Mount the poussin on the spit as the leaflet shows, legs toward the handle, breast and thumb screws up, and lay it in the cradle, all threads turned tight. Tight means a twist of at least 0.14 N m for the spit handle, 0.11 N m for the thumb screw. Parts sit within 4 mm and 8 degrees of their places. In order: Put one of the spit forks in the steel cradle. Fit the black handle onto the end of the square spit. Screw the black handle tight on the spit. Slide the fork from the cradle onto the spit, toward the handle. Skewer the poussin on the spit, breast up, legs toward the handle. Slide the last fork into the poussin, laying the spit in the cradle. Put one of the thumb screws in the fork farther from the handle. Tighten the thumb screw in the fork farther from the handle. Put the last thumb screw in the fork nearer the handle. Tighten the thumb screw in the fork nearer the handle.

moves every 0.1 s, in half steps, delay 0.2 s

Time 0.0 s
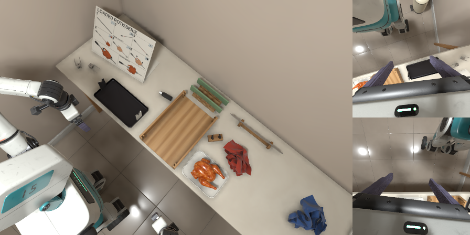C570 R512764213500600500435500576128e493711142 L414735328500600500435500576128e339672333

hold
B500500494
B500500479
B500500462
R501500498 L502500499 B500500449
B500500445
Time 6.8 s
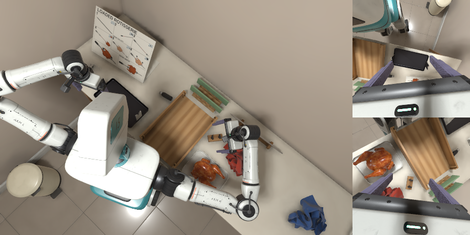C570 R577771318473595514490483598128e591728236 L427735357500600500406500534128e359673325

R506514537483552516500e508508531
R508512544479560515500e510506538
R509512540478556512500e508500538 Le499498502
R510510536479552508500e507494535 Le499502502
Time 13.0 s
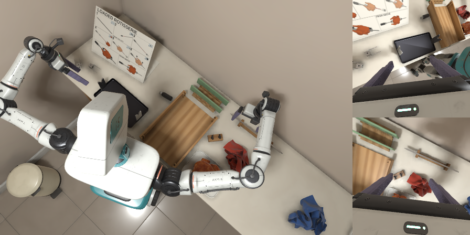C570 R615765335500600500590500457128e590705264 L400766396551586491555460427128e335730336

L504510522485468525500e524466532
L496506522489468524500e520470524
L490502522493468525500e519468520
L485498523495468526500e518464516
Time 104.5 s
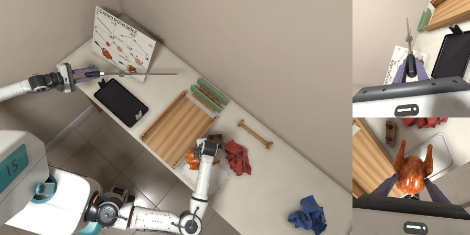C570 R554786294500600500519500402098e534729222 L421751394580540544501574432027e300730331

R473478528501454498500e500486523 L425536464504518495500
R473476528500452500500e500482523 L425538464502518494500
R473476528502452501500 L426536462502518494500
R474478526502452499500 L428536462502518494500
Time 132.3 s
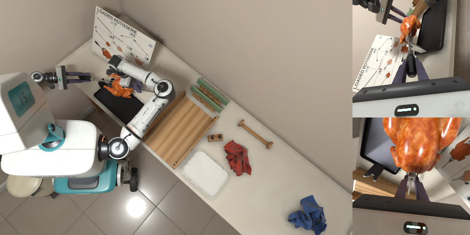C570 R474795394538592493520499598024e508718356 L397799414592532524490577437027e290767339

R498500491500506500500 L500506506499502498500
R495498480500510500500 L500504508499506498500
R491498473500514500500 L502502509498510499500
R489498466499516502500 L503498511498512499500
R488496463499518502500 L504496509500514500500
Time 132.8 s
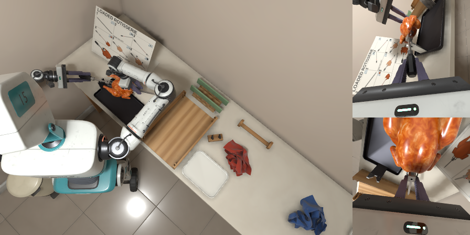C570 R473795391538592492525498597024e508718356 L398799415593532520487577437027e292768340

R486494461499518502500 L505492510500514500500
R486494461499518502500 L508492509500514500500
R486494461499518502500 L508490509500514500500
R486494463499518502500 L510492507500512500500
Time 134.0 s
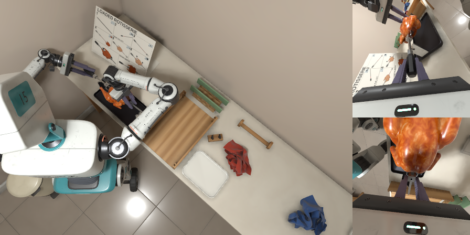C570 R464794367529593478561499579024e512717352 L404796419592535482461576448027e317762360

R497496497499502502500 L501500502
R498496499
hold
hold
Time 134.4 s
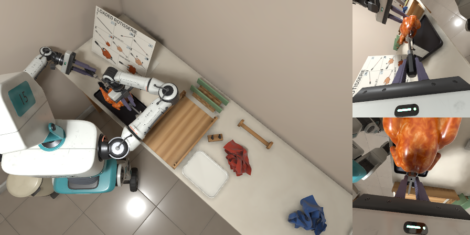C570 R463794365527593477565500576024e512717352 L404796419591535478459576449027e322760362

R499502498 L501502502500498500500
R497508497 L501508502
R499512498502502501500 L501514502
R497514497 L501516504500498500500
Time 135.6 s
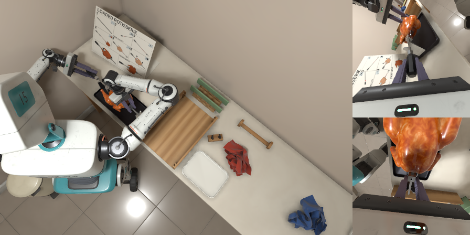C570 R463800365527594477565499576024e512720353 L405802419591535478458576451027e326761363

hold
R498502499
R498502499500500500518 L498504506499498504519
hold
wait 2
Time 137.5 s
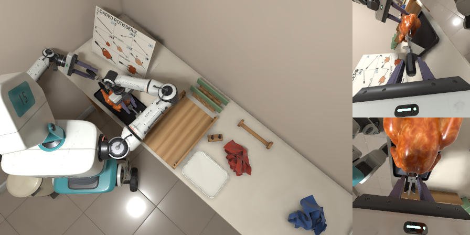C570 R462801365527594477565499576042e512720353 L405803420590537478457575450046e327761363

R495484503 L491488487
R491466508 L482474474
R489448516500502500500 L471462464499494502500e403496468
R493440523 L467452457496488505500e391490458
R510446536500504500500 L463448454488478511500e388478449
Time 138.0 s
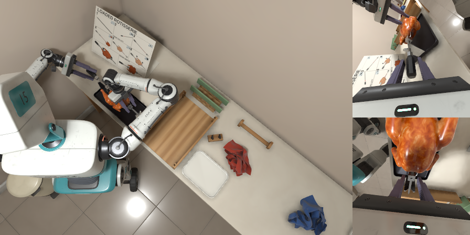C570 R462797366527594478566499576042e512719353 L403800417590537478457575450046e320762361

R528456546500508500500 L465450457482470518500
R538466548500510500500 L463448456479464521500
R539474547500508500500e505484491 L458442452476456524500
R528482533501506498500e499484496 L453442447474452526500
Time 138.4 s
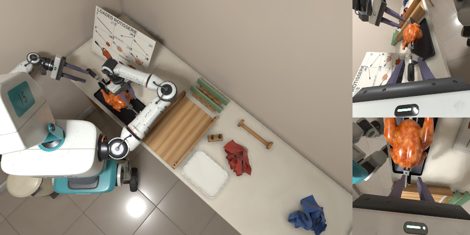C570 R464785373526594476568499573042e511714352 L395789408589544491460567438046e295756350

R513492514e499490498 L453442445474452526500
L451442446473452528500
L449442446473452528500
R500500500500500500500 L449442446471452527500
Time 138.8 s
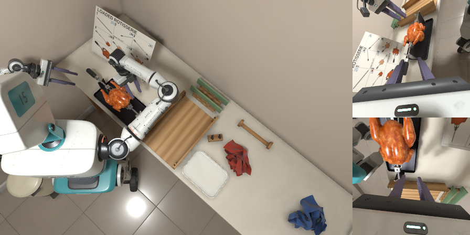C570 R470781380525594475572499569042e512712351 L385777397578561512476548416046e278739337

L447442445471452527500
L448442443473450530500
L446442443473450530500
L446440441471452529500
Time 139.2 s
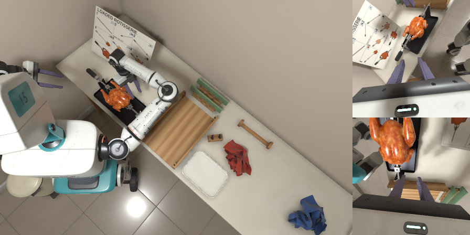C570 R470781380525594475572499570042e512712351 L373764385556579524502527404046e273725330

L445440438471452529500
L445438438473452530500e526430512
L445438436473450530500
L451442440474454526500
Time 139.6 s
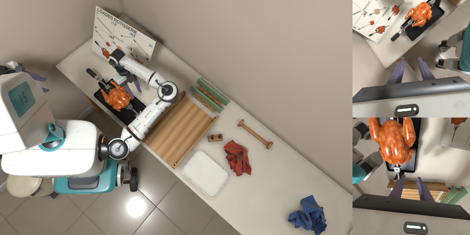C570 R470781380525594475572499570042e512712351 L361750373528593524535513407046e276713331

L461452449477464522500
L473468465483478516500e520460497
L488486484491490508500
L497496495
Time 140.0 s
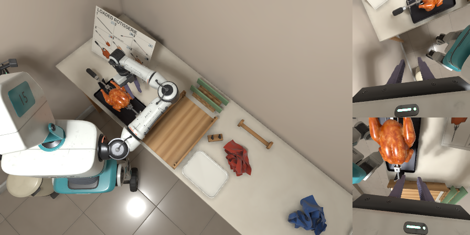C570 R470781380525594475572499570042e512712351 L350738361504599513563507422046e281700332

hold
hold
B500500496
B500500483
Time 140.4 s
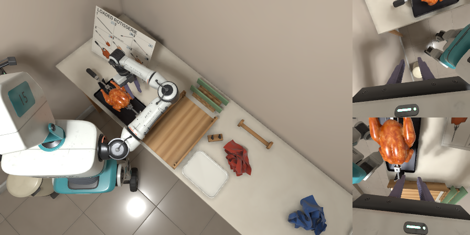C570 R470781380525594475572499570042e512712351 L348736359500600509566507425046e282697331

B500500466
L504500501 B500500451
R502500499 B500500441
B500500436
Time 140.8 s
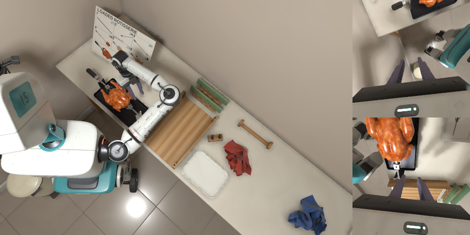C570 R474781377524594474575499566042e515712345 L352736361501600509562507422046e285697337

R501500498 B500500437
B500500443
B500500453
B500500468
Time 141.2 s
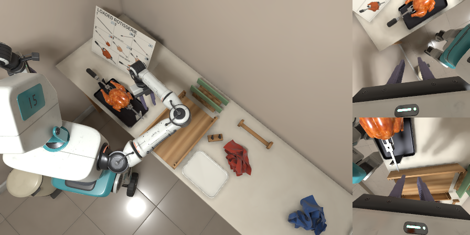C570 R491781361518594470586499550042e525712322 L369736369502600509546507411046e298697358

R498500501 B500500485
R497500503 L496500499
hold
hold
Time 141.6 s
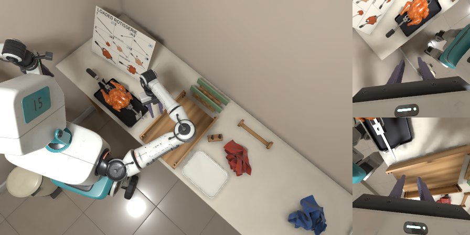C570 R499781351515594468591499541042e529712309 L378736372503600508536507407046e306697369

hold
R527504493502502501500
R558508487506504502497
R583512480510508503500
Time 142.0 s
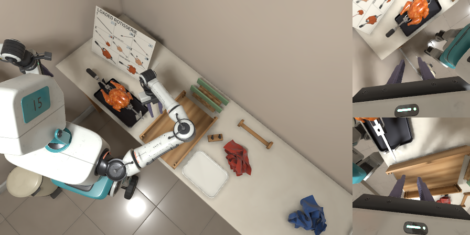C570 R499781351515594468591499541042e529712310 L377736372503600508537507407046e306697368

R598514478512508503500
R605514476510508503500
R607514477510508503497
R607514477512510501500
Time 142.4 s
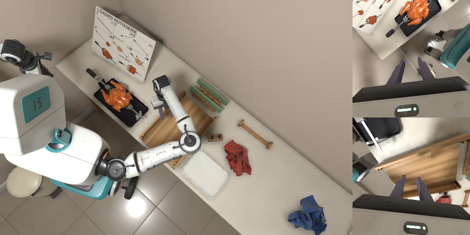C570 R516784347511596473593499537039e536716296 L378736372503600508537507407046e306698368

R605514476512510501500e510514436
R605514476510508501500
R604514478510508501497
R604514478510508503500
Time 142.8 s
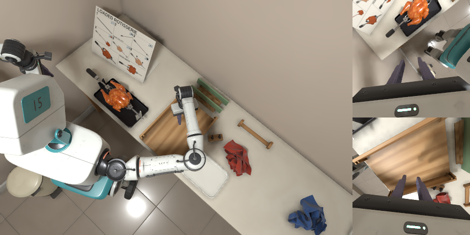C570 R539787342507598481596499529036e539721280 L378736372503600508537507407046e306698368

R606514479512508503500
R606514479512510501500
R605514476510510501496
R604514478510508501500
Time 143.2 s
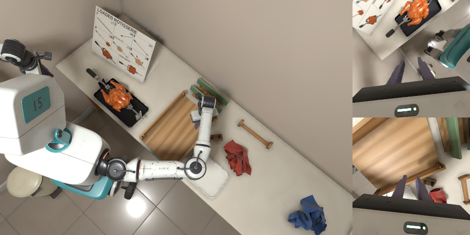C570 R562790337503599488597500523033e540724272 L378736372503600508537507407046e306698368

R604516480512508501500
R592524483510508501500
R577532487508506500500
R543536496e498504529
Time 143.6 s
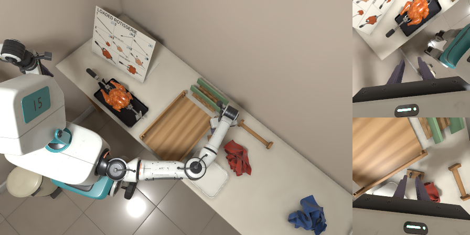C570 R586794331500600496599500516029e540726274 L377736372503600508537507407046e306698368

R514536502
R501522504
hold
hold
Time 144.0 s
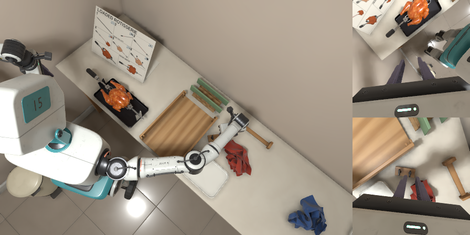C570 R596801329499600500599501514029e540727280 L378736372503600508537507407046e306698368

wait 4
R499500502
hold
hold
hold
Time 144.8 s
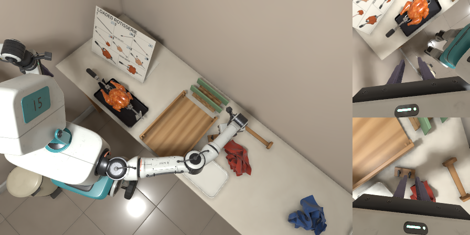C570 R596802329500600500599500514029e540727280 L377736372503600508537507407046e306698368

R494514500500502500500
R489528501
R491532502
R496530501
R498530499
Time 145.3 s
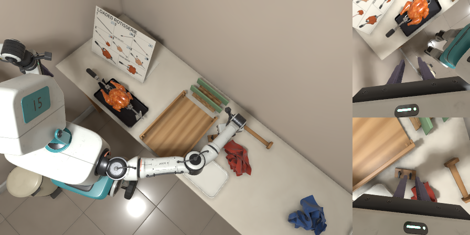C570 R595805329500600500599500513029e540728279 L377736372503600508537507407046e306698368

R498526499
R500516500
hold
hold
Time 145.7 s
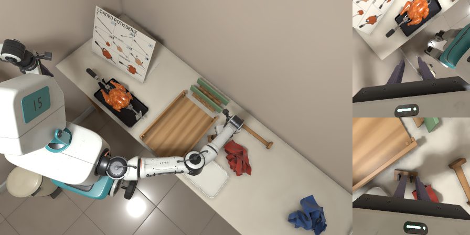C570 R594812329500600500599500513029e540730279 L378736372503600508537507407046e306698368

R500500500500502500471
R500500500
R500500500500500500500
hold
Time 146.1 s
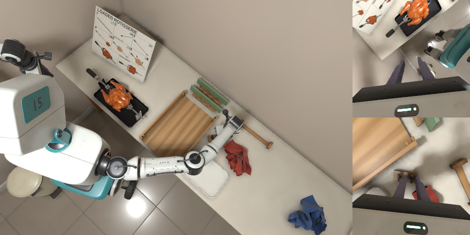C570 R594812330500600500599500512029e540730280 L377736372503600508537507407046e306698368

hold
hold
hold
hold
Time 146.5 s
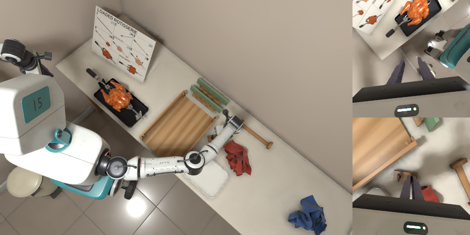C570 R594812330500600500599500512007e540730280 L377736372503600508537507407046e306698368

R500480500
R498458501500498500500
R491436504500490500500
R480424505500480500500
R457420511500456500500
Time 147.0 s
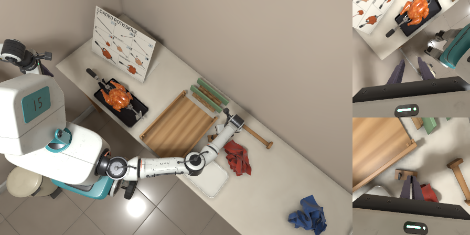C570 R594806330500600500599500514007e540729279 L378736372503600508537507407046e306698368

R435424517499434502500
R419430520499422502500
R412440523498416501500
R405456525498414501500
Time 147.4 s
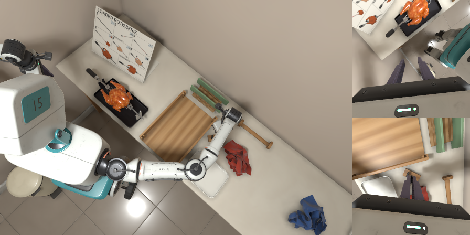C570 R583789333500600501587499550007e540725272 L377736372503600508537507407046e306698368

R398470529499416502500e498492491
R394486530499418502500e499488498
R392496529499418502500
R390500529499418504500
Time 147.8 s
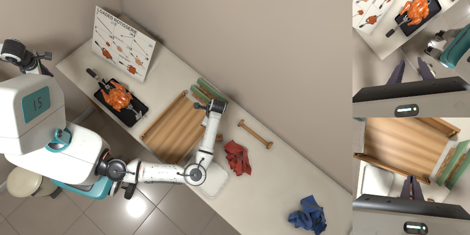C570 R562780339501600500539499592007e540724268 L378736372503600508537507407046e306697368

R392502529499420504500
R392502529499420502500
R391502531499420502500
R392502529499420502500
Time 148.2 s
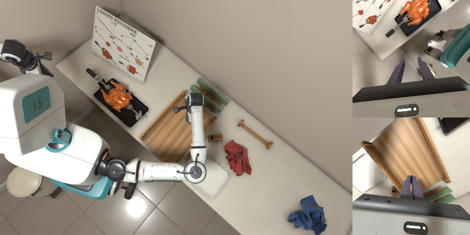C570 R538779345501600500478500598007e540722270 L378736372503600508537507407046e306697368

R394502530499422502500e495478546
R394500530499422502500
R394498528499420502500
R394500530501420502500
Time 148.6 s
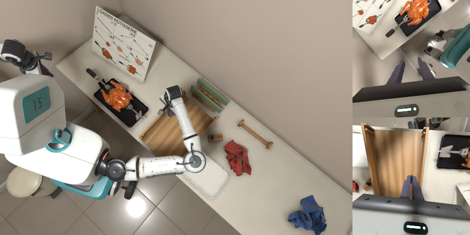C570 R515780352501600500426501567007e539719280 L378736372503600508537507407046e306698368

R394502528501422502500
R394500528499422502500
R394500530500420500500e463480585
R394500530502420501500e458480581
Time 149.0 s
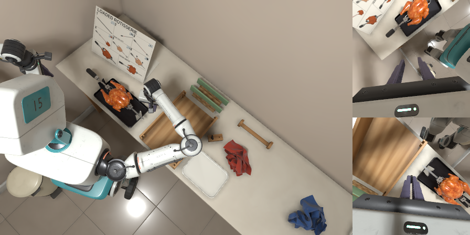C570 R491780358500600500401500512007e535715295 L378736372503600508537507407046e306698368

R396502528501424502500e452488580
R407512525499432502500
R423522522499442502500
R457532513501466502500
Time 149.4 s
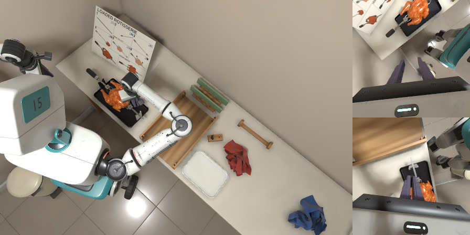C570 R468780365501600499411500454007e526711314 L377736372503600508537507407046e306697368

R488534505502490501500
R500524500
hold
R500500500500500500500
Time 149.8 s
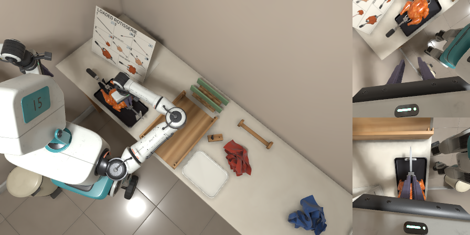C570 R460787367500600500423500436007e520714323 L378736372503600508537507407046e306698368

hold
R502500499
R504502499
R504506499
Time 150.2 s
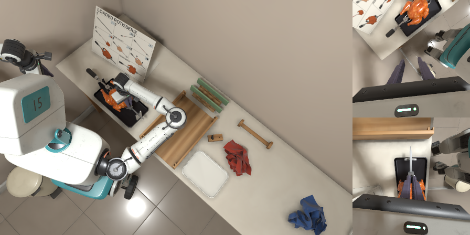C570 R460787367500600500423500436007e520715323 L377736372503600508537507407046e306698368

R502510499500502500500
R502512499
R502510499
R502510501
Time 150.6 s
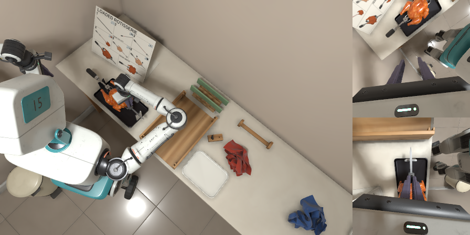C570 R461789367500600500423500437007e521715323 L377736372503600508537507407046e306698368

R500510500
R500508500
R500504500
hold
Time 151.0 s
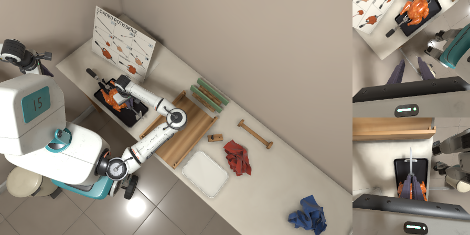C570 R461791367500600500423500437007e521717323 L377736372503600508537507407046e306698368

hold
R500502500499526502500
R500502500499554502500e501492496
R500502500500578500500
R500502500500598500500
